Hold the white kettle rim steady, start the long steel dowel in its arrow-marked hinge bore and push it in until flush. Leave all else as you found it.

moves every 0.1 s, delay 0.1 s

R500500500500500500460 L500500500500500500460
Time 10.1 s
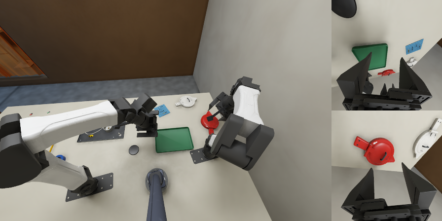C552 R570637341502592539433473569075 L475637320532590528499471596075

R495500502500500500460 L501499500501502500460
R488501504500501499460 L502498500503504500460
R477501507501502498466 L502497501506507500468
R467502510501503497500 L502497501508510499500
R459502514500503497500 L503497502510512499500
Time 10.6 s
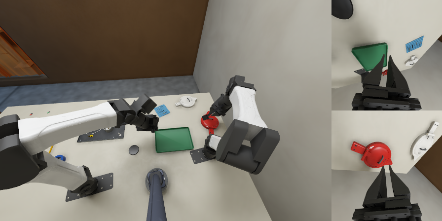C552 R565637342503592539433473569013 L475637321533590530504467594013

R453503517499504497500 L503498503511513499500
R450503518499504497500 L504499502511515500500
R449502519500504497500 L503501501511515500500
R448503518500503497500 L502502501512515499500
R448504516499503497500 L500503502512514499500
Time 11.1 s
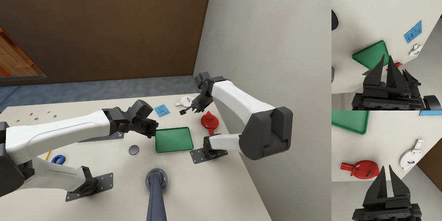C552 R539639351511592537437478574013 L477637322543583536526450583013

R449504516499504496500 L500503502511514499500
R448504517499504496500 L501504502511515499500
R450506515499503496500 L500504501511514499500
R452508514499503497500 L500504501511513500500
R456509512499503497500 L500503500510513500500
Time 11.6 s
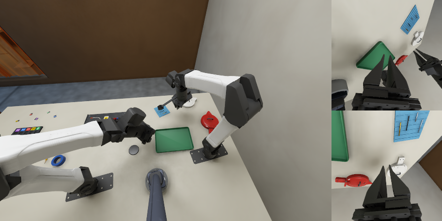C552 R514641359518592535440482578013 L477639322552575540543436563013

R459508511499503497500 L500503501509512499500
R462507510499503497500 L499503500508511499500
R467507509500502497500 L500503500507509499500
R473507508500502498500 L500502500507508500500
R477507506500502498500 L500502500506507500500
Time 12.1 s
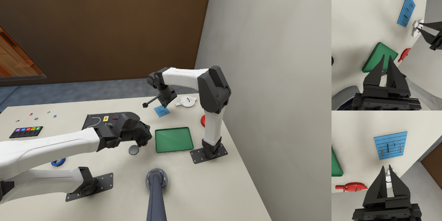C552 R495645364523591534443485581013 L477641323560569540553428545013

R481506505 L500501499505506499500
R485506503500501498500 L500501499504505499500
R490504503 L500500500503504500500
R493503502 L500500500502503500500
R496502501
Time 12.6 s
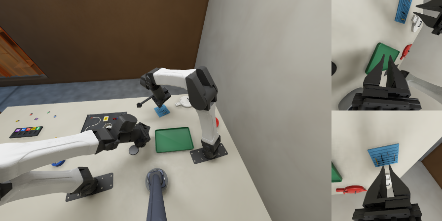C552 R488647366526591533445486582013 L477642323563567539557426536013

R498501501
hold
hold
R499501500
R502504506501502499500
R504507512502503499500
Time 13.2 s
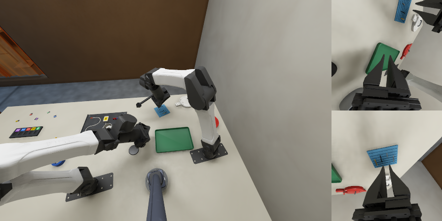C552 R487648367526591533445486582013 L477642323563567539557426535013

R505511517502504500500
R506512521503505500500
R507513519503505499500
R506513514502504499500
R505512511501503499500
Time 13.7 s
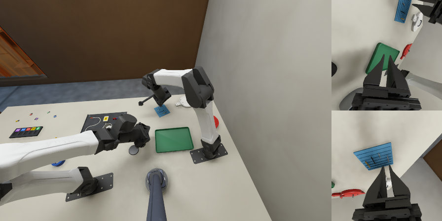C552 R490653375529589534451483585013 L477642323563567539557426535013

R505510509501502499500
R504508506501502499500
R502506504
hold
hold
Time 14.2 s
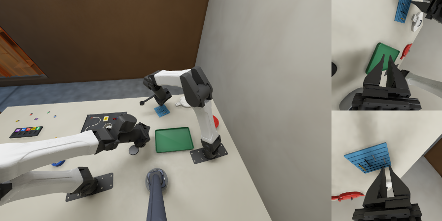C552 R491656378530589535453482586013 L477642323563567539557426535013

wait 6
R504504502
R505505503501500500500
R506507503
R505506502
R503503502
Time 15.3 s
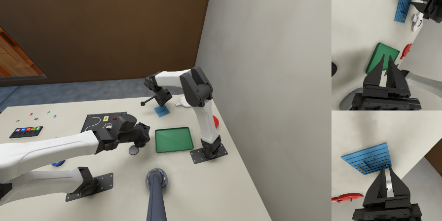C552 R492658378530589535453482586013 L477642323563567539557426535013

R502501502
R503501501500500500500
R503503499499500500500
R504504499
R504504499499500500487
R504507499498500499500
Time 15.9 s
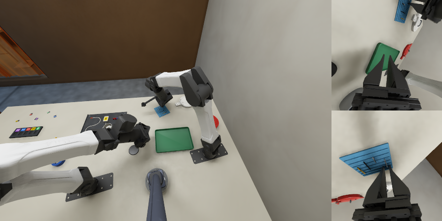C552 R493659378530589535452482586013 L477642323563567539557426535013

R504508499498500498500
hold
hold
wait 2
R503500501500496500500
R504493503501491502500 L501499501
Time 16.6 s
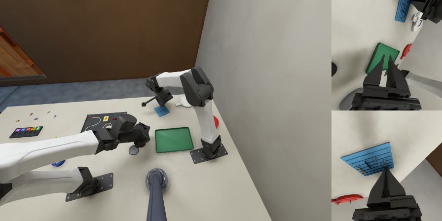C552 R493659378529589534452482586001 L477642323563567539557426535013

R507489506501486504500 L505500506
R510486510501482505500 L510500513
R514485514503478506500 L517501522
R517487517503475507500 L523500529
R519490517503473507500 L528501534
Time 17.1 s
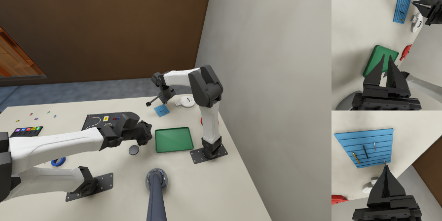C552 R497655382515590541433478571001 L480643327563567539557426535013

R519494516502473507500 L530502538
R520497515502473506500 L531505538499500500500
R520499516502472506500 L531508538
R521498517502472506500 L531509537499501501500
R521497518502472507500 L530509538
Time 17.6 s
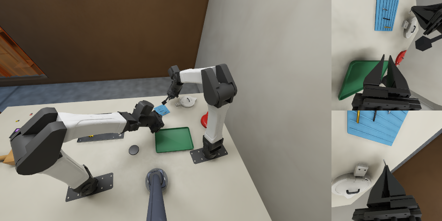C552 R507653390485589544411468534001 L494644345564567539556425535013

R520499516501474506500 L528507538
R519502513501476506500 L527507537
R518503509500479505500 L526507534
R517503508500481505500 L524509530
R514502507501484504500 L521509526
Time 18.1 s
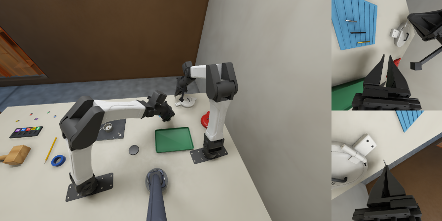C552 R516653397458585533409458493001 L508646363563567539557426535013

R512503505501486503500 L518509523
R509504501500489502500 L514508519
R507505499500492502500 L512507517
R505504498500495502500 L509506513
R503503498499496501500 L507506510
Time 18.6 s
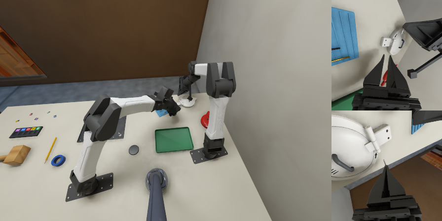C552 R521654398448582524416454472001 L517649374563567539557426535013

L505505506
L503504504
L501503503
hold
hold
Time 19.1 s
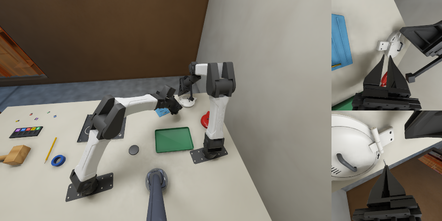C552 R522654398446581522417453470001 L519650377563567539557426535013

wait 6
R499502500500500501500 L504505501499500500487
R497503500 L508508503
R498506501 L511510507498500499500
R497507500 L514511507498501498500
R496508499500500501500 L513511507499500498500
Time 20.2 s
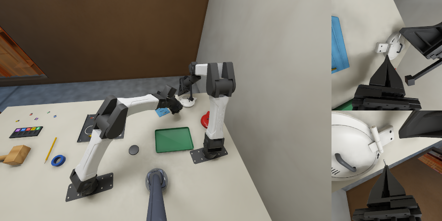C552 R521655398446581523417453469001 L522652378564567538557426536000

R496508498 L510511506
R497506497500500501500 L508510504500500499500
L505509502
R501501497501500501500 L502509500499500499500
R504499498 L500511498498500500500
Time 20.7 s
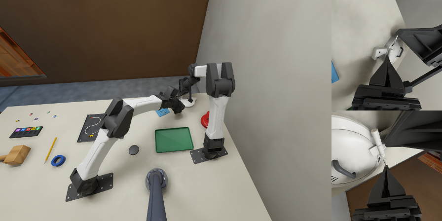C552 R520657398445580523418452469001 L526656381565566538555425536000

L495528488493500504500
R502498500 L489545481488499508500
R501497500501501500500 L485549482487499509500
L485550481487499510500
L486551479
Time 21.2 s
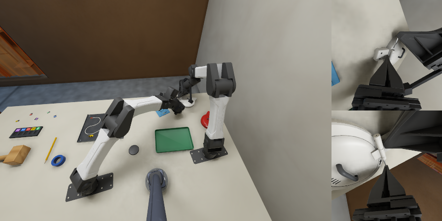C552 R521658397445580523418452469001 L525657381565566538555425537000

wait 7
R499498499500500500500
R498498497
R500497498
R502497500501500500500
R503498500
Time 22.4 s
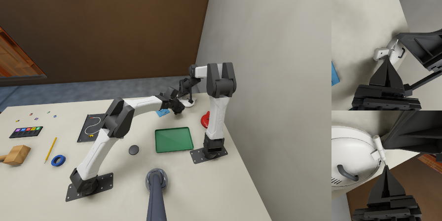C552 R521657396445580523418452470001 L526657381565566538555425537000

R502498498501500500500
R502498497
R502498498
R502498499
hold
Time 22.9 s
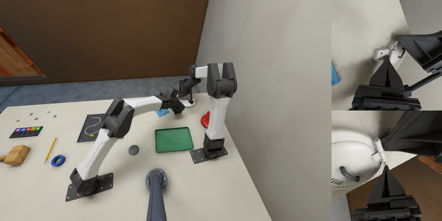C552 R522657395445580523417452470001 L526657381565566538555425537000

hold
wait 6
R502498499
R503498497
R503498496501499501500
R502498497
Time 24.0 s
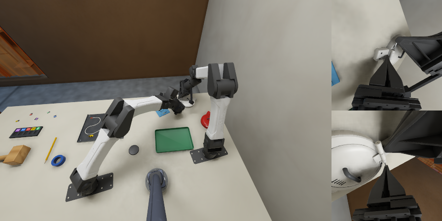C552 R522657394445580523417452470001 L526657381565566538555425537000

R502498498
R502498498
hold
hold
R502498500501500500510
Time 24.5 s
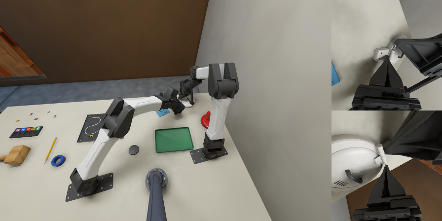C552 R523657393444580523418452469001 L526657381565566538555425537000

R502498500501500500508
R502498500500501500500
R502499501495505501500
R503498502489510502500
R504497503483516502500
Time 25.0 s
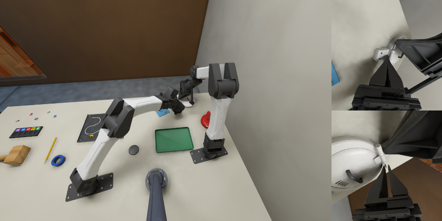C552 R523657393444580522418451472008 L526657381565566538555425537000

R505496503478521501500
R506496500473525500500
R506495499471527498500
R506495496471528496500
R504495495473527494522
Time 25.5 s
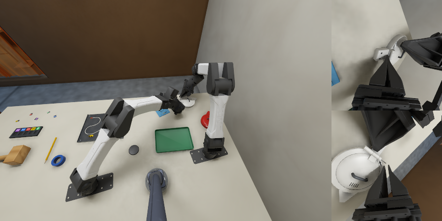C552 R525655393450586510417449522008 L526657381565566538555425537000

R502497492476526492500
R501498491479525491540
R503497491483525489540
R502496492486524488523
R501496493491522488500
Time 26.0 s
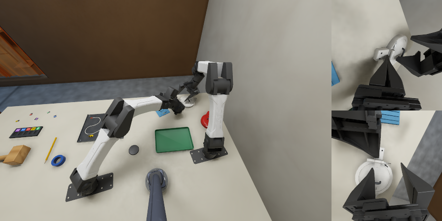C552 R526653389464593494436480574075 L526657381565566538555425537000

R500498493494520489500
R500499493496518490500
R500500494498515491500
R501501496500510493500
R500501498501507496500
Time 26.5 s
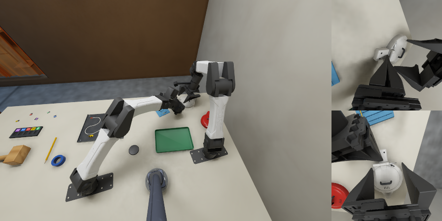C552 R526653386479598494460497592075 L526657381565566538555425537000

hold
hold
R500498500501500499500
hold
hold
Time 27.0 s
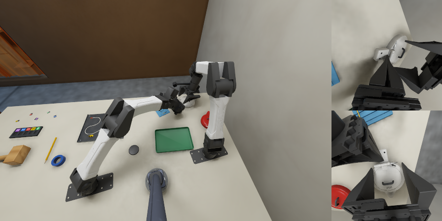C552 R527653386481598495464498593075 L526657381565566538555425537000

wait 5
R499501500
R498504499
R498508498500500499500
R499511497499501499500
R499510498499501499500
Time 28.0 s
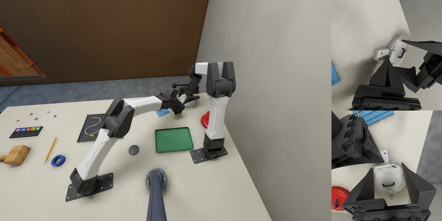C552 R526655385482598495464498593075 L526657381565566538555425537000

R500509499
R500508500499500499500
R500507499
hold
hold
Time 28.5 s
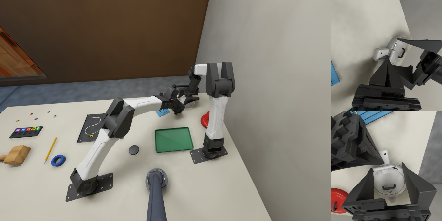C552 R526658385482598494465499594075 L526657381565566538555425537000

R499504499
R499505499
R499505499499500499500
hold
hold
hold
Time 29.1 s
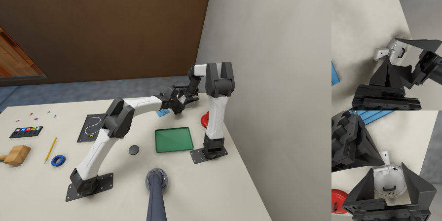C552 R526659384482598494465500594075 L526657381565566538555425537000

R501500501501500499495
R503498500
R502498499501500500495
R502499498
R504499496501500499495
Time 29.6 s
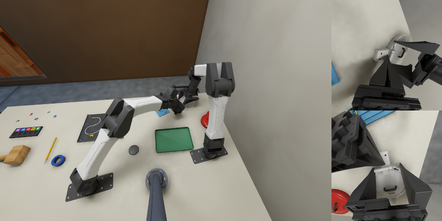C552 R526658385482598494465499594065 L526657381565566538555425537000

R505499494
R505500495500500499495
R505500494
R504500495499500499495
hold
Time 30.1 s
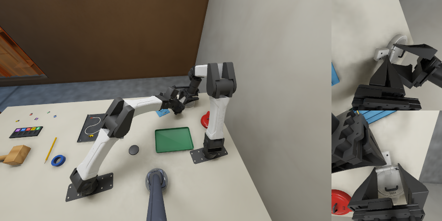C552 R527658384482598496465497594055 L526657381565566538555425537000

R504500497499501499495
hold
R504500498499500499495
hold
R503500500500501499495
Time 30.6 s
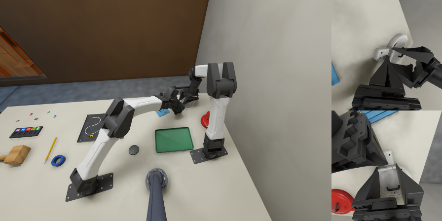C552 R527658383482598495465499594046 L526657381565566538555425537000

R503500500
hold
R503500499500501499516
hold
hold
hold
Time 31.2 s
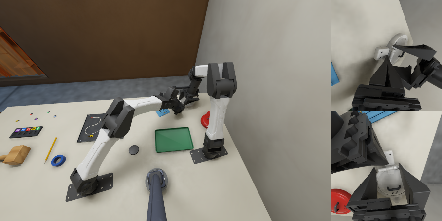C552 R527658383482598495465499594060 L526657381565566538555425537000

R503499500 L486548481487499509500
R504494502 L491533488491500506500
R505488504501500499500 L496517495496500503500
R509480506 L497504496498501502500
R513476507501500500515 L490493499499500501500
R518475507500500500500 L487484495
R520475507 L481475493499500500540
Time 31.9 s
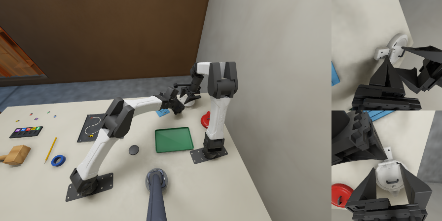C552 R530653384482598495465499594075 L525656382565566538554425537000

R520478507 L477466493501500499540
R518482506499500499500 L474464492501500499540
R514488504 L475469491501500499540
R510492503 L478477490500500500531
R507496501499500500500 L483486491
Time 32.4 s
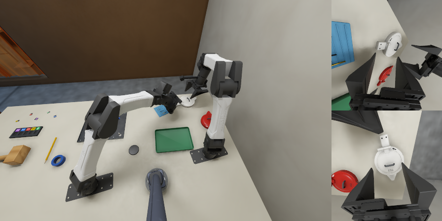C552 R538642387483598495465499594075 L514643378565566538554425537065

R504499501 L488491493
L492495495
hold
hold
hold
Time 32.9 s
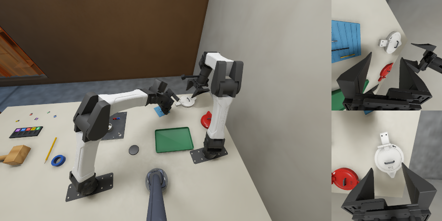C552 R540641388483598494465499594075 L509640376564566538555425538075

hold
hold
hold
hold
hold
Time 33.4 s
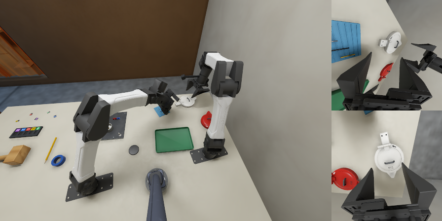C552 R540641388483598494465499594075 L509640375564567538555425538075

hold
hold
hold
hold
hold
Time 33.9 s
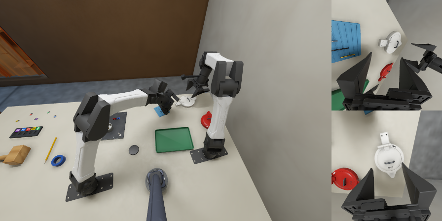C552 R540641388483598494465499594075 L509640375564567538555425538075

done
